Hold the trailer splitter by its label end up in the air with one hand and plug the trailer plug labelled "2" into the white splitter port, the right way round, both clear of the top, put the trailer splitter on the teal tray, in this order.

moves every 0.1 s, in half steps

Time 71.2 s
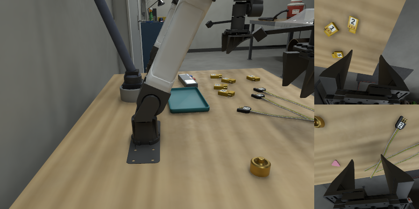C522 R574545372498600501503499600075 L577547519499600499502501600075

hold
R498498508501496498500
R495498517499490496500
R486498533499482496500
R480496553500474494500
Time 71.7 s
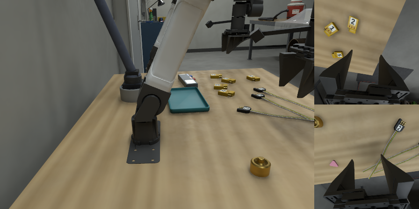C522 R574546374498600501499499600075 L577547519499600499502501600075

R476496568501466490500
R471498577499460489500
R465500583501458490500
R464502587503458490500
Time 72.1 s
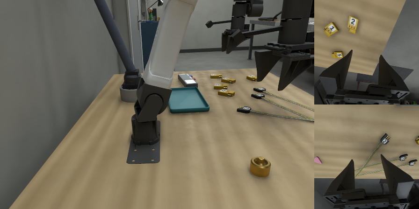C522 R568546388501600502477499597075 L577547519499600499502501600075

R462502585503458490500
R462502587503456490500
R464502587505456491500
R466504588505456491500
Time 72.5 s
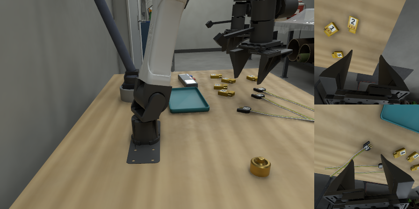C522 R561548405505600505450498587075 L577547519499600499502501600075

R467506590507456492500
R468508595506456493500
R466508594506456493500
R463510595506456495500
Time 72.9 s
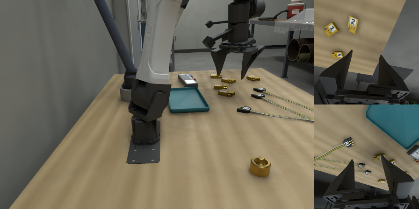C522 R553549424507599510425499567075 L577547519499600499502501600075

R465510598507456496500
R467510599507456496500
R467508597507456496500
R467506599509456497500
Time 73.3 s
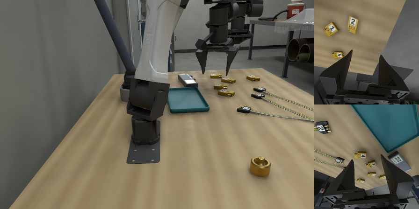C522 R546551441506599515410499543075 L577547519499600499502501600075

R464506600509456497500
R460508599509456498500
R458510598508456500500
R458510594506456502497
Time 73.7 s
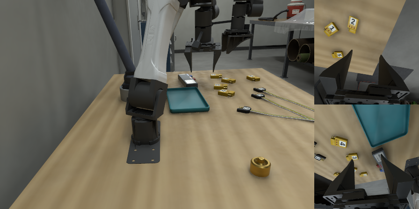C522 R538552459503598521401499516075 L577547519499600499502501600075

R459514588506458500500
R462520585508462500500
R468532566506470502500
R475544543503478503500
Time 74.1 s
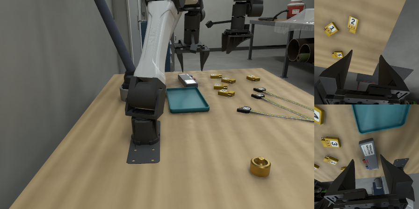C522 R531555473498597524400500492072 L577547519499600499502501600075

R482544524499486502500
R490534514
R494528505499496502500
hold
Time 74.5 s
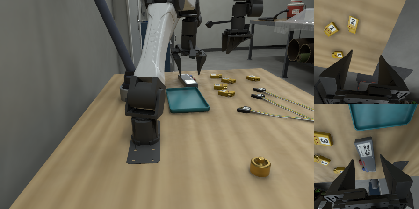C522 R530559476497597525401500488072 L577547519499600499502501600075

hold
hold
hold
R499508502502500501500
R504504499504502501500
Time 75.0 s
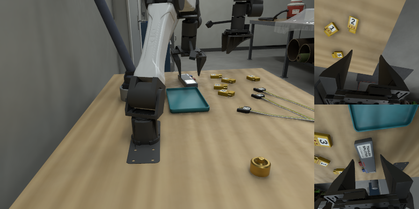C522 R530560476497597525401500488072 L577547519499600499502501600075

R502510499506504502500
R504516499508504502500
R506520500510506501500
R506514502
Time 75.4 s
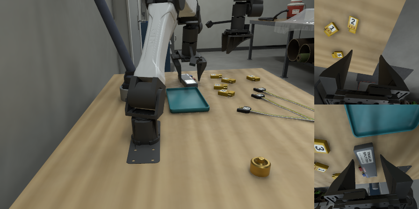C522 R531565475496596526401499490072 L577547519499600499502501600075

R503506503508504500500
R503500505508502502460
R503494503506502502460
R501492502506502500460
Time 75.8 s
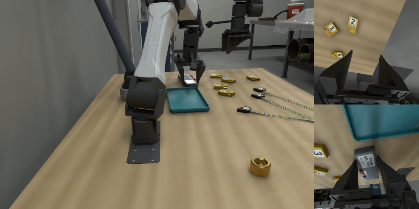C522 R531568475496596528400498490048 L577547519499600499502501600075

R501490502506502500460
R501492502504502501490
R501492504504502501490
R501492504504502501490
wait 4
R501472504
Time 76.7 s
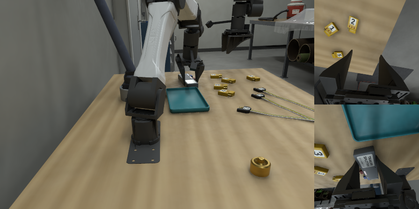C522 R531568475496596528400499491048 L577547519499600499502501600075

R501452504504502499500
R498434508505504497500
R498420514507508496500
R495416517510516495500
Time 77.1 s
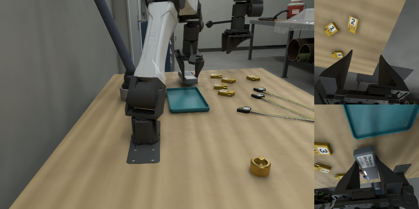C522 R530563474496597525400497493048 L577547519499600499502501600075

R490424518512524495500
R487446517510532495500
R487468517509538497500
R487476517509540497500
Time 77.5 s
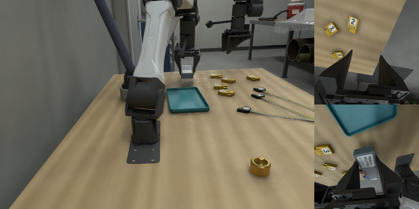C522 R527557475502597526401498516048 L577547519499600499502501600075

R488478519510542495500
R489482517507542496500
R487484515507542496500
R487490515505542497500
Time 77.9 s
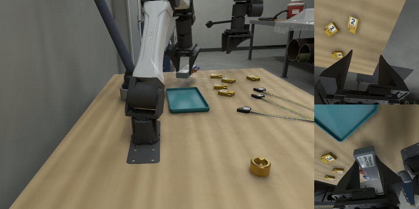C522 R525557476509597524408499539048 L577547519499600499502501600075

R487494515503542497500
R487496515501542496500
R487496515501542496500
R489498517503542497500
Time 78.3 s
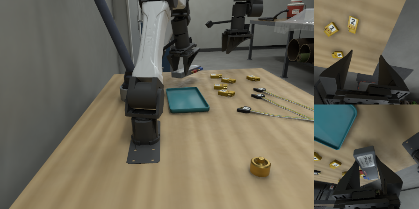C522 R521557478517597520425500566048 L577547519499600499502501600075

R489498516503542497500
R490498514501540496500
R488498513502540494500
R490510514504536495500
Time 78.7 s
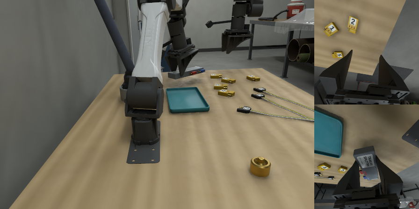C522 R518558479522596514445500584048 L577547519499600499502501600075

R493524510503530497500
R496540507501520496500
R499550504499514496500
R501548502
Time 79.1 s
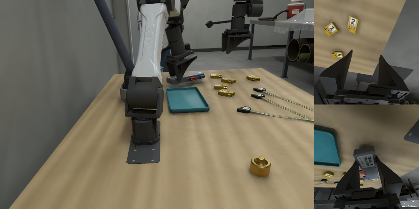C522 R517565479524596512456500590048 L577547519499600499502501600075

R504540501
R505528504
R504518507503502497524
hold
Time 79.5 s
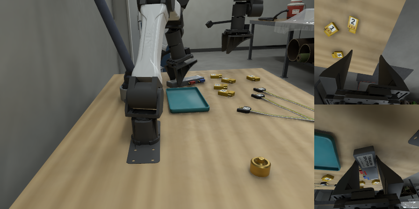C522 R517568479524596512457500590061 L577547519499600499502501600075

hold
hold
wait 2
R505484504501502496500
R506456502503502497500
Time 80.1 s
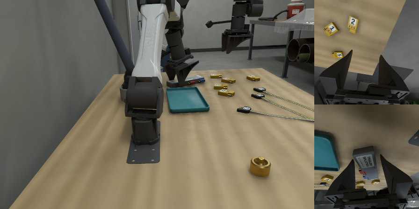C522 R517567479524596511457500590072 L577547519499600499502501600075

R509432498504504499500
R512418493507508504500 L498500499
R525414480507514506500 L490498491501498496500
R534422462503522509497 L478496483502494494500
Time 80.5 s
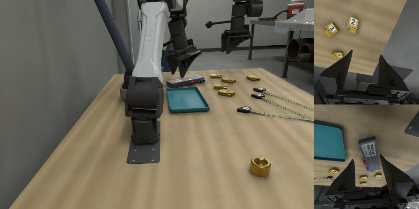C522 R520557476522597510461499592072 L577547518500600499502501600075

R542450437498528514500 L455496468503490490500
R545476418494532519500 L438496455504486487500
R546492407496536522500 L419498443503482482500
R545496405496536522496 L408502437504478480500
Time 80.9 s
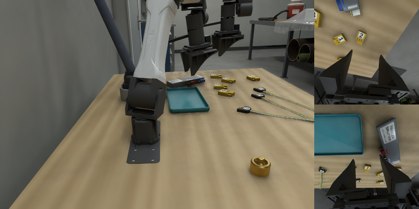C522 R530554461512599503482499598065 L563547508508600501491500600075

R542494406498534522500 L400506435506476481500
R544494409499534523500 L400510437506476481500
R544494409499534523500 L395512440507476483500
R546494409501534525495 L392510443508474486500
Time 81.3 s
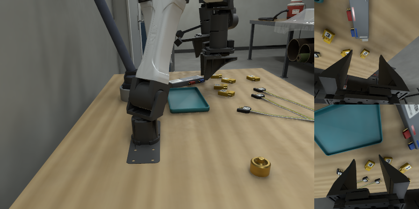C522 R540554444498600500506500600060 L543549495518598506475498597075

R543502411501534525500 L396510442511474484500
R545506413503534526500 L399512447511476484500
R546502416505534525500 L407520456511480484500
R550498417508534523496 L420526468511482484500
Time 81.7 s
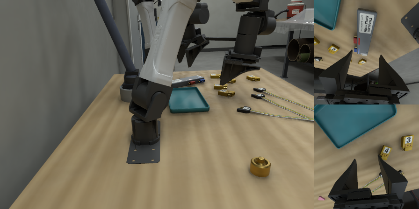C522 R550555429486599505526499596060 L527551484525596514462496592075

R550502417507534525500 L442530477508486488500
R551504421508534523500 L465530483505492491500
R546510428508530521500 L481530494
R538514436509526517500 L492526500505498497500
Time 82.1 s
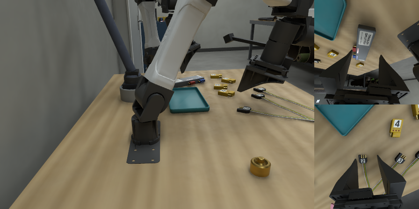C522 R561556412474596514550500587056 L518556479529594518456497590075

R526526454509518513500 L499518504
R515532469506512508500
R509532484505506506500
R500526494
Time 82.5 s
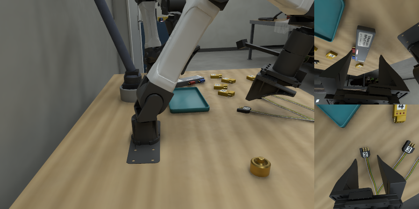C522 R564560407472594519556500583056 L518557480530594518455497589075

R496520499
hold
hold
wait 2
R498514501 L501508498499500498500
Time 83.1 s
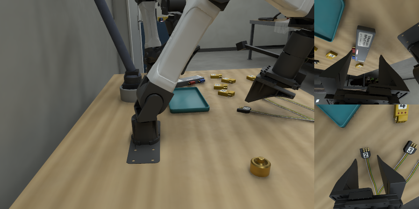C522 R564561406472594519556500583056 L518557480530594519455496589075

R498516501501502502500 L500512494495500496500
R498522501 L501520490493502494500
R498528501501504502500 L500526485492502493500
R496536499 L500536487491502495500
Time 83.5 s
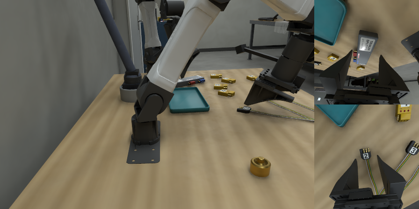C522 R563564406472594519557500582056 L518561477532594514456501590075

R494538500503504503500 L498542491
R496536501 L499542496
R496532499501506502500 L498536499
R498528499 L498528501
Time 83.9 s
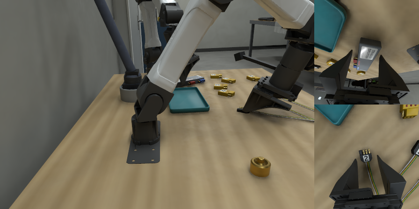C522 R563569406472594520558500581056 L518568476533594512456504590075

R496522499 L497520503
hold
hold
hold
R500510500501502502460 L499508502500500500460
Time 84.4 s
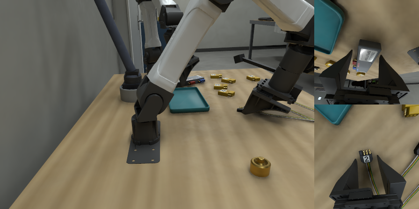C522 R562570406472594520558500581056 L518569477533594512456504590075

R500510500501502502460 L499508502500500500460
R500510500501502502460 L498506501502500501460
R500510500501502502490 L498504501502500501460
R500510500501502502490 L499504502502500501490
R500508500501502502490 L498504499502500501490
L498504501502500501490
hold
R500510500
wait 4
R504484501502502499500 L502484494499500498500
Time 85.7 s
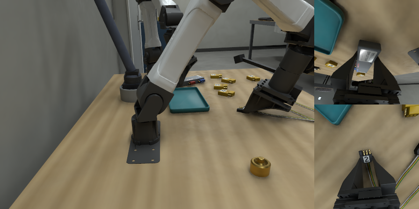C522 R562571406471594520558500581031 L518569477533594512456504590047

R506458502503504497500 L503462488495500496500
R501434502504506495500 L506438487494502498500
R495418503504512495500 L505422489491506502500
R475418499503520497500 L500420492493512504500
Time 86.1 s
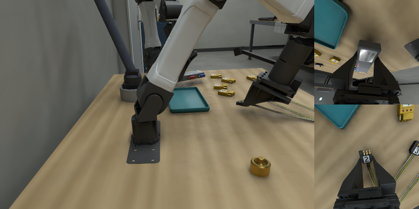C522 R562565406472594521559500580031 L518563476532594512457503590047

R457428496502530501500 L497428497494520507500
R441446495502538501500 L495446496495528509500
R435462495502542501500 L495462494493534510500
R435470500502540499500 L495474494495538511500
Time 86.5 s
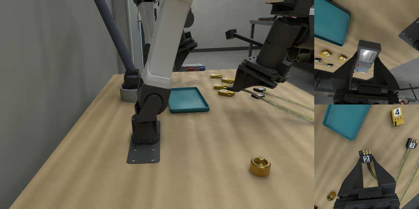C522 R552553405479594527576499565031 L516552476526596504474503597047

R443474504502536499500 L493480494497540512500
R450480512502528499500 L495480490499540510500
R459486519502518501500 L495480488500540508500
R473492519 L495482482498540506500
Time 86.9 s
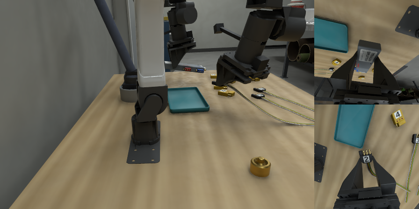C522 R542549406484594530587499549031 L514550475519598498501502600047

R484496518 L494486477498542506500
R492496512502502499500 L498486472497544503500
L500486466496546501500
L501486461495546496500
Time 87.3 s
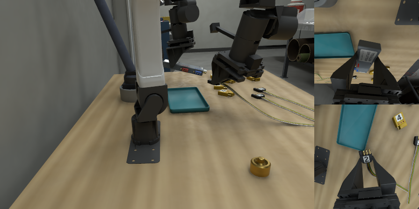C522 R540549408484594530587500548031 L513549472514599494529502596047

R500498506 L503490455495546494500
L504492451493544494500
L507492450492542493500
L508492446488542490500
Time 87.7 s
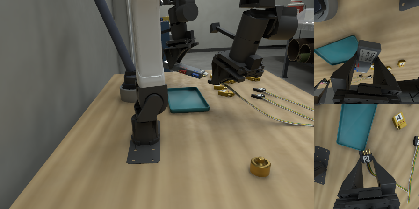C522 R540549408484594530587500548031 L514549466515598489555501584047

L509494442486544490500
L508496438486544490500
L509496436484542489500
L509496434483540489500
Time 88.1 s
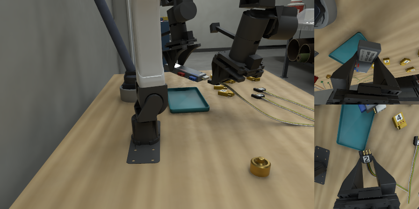C522 R540549408484594530587500548031 L515549457516597480576501565047

L509494434483536489500
L511494434484530491500
L511492441487522494500
L514492454489512495500
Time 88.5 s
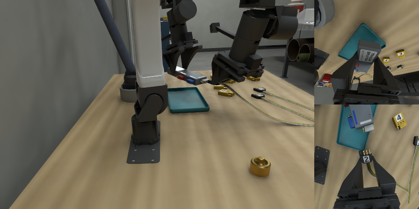C522 R540549408484594530587500548031 L517550448516594471587500549047

L517490465
hold
L507488477
hold
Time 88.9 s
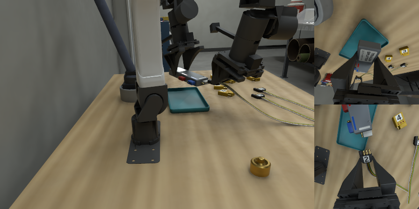C522 R540549408484594530587500548031 L518550446516594470588500548047

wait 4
R500498508 L509488476490502497500
R501498511 L511486470488502497500
R501498511503502497500 L513484462485504495500
R503498511 L514482458481504494500
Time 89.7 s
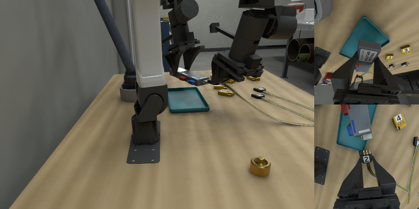C522 R540549408484594530588500548031 L519550445517593468588500547047

R503498511503502497500 L514482458481502494500
L512484466485502495500
R502498509 L509486476
hold
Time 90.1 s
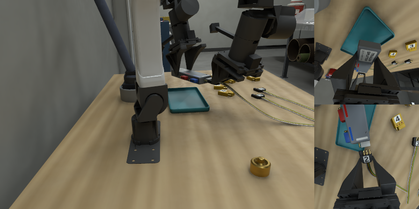C522 R541549409485594530588499548031 L520549441518591463589501546047

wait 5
R500498506
R498500506501502498500
R498500508499500498500
R496502507 L508488479
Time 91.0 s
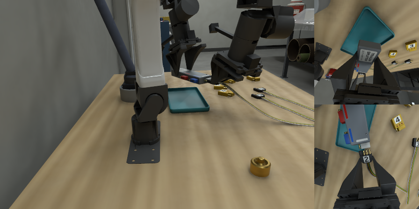C522 R540549410485594529588499548031 L520549441518591463589501546047

R498502506499500498500
R498500506 L509486478490502497500
R496498507500500500500 L512478468485500495500
R493494510504500501500 L517472457479500492500
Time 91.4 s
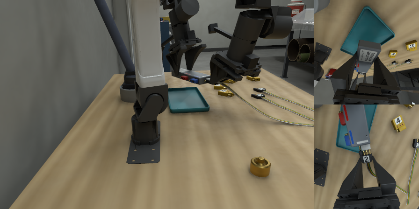C522 R540549410484594529588500548031 L520549441519591462589501546047

R483490516507500506500 L529464444474498488500
R473488519509498511500 L538458436469494485500
R468488518509498513500 L540456437469494485500
R464488516508496515500 L542458437470492483500
R461488513508496517500 L545458440470490483500
R459488513 L547456441
R464488514508496515500 L542456437470492483500
R470488518509498511500 L536456434467496484500
R472488519 L536456434
L536456434
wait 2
R466482532517496513500 L542438406455498482500
R462476543522496517500 L550420381444498479500
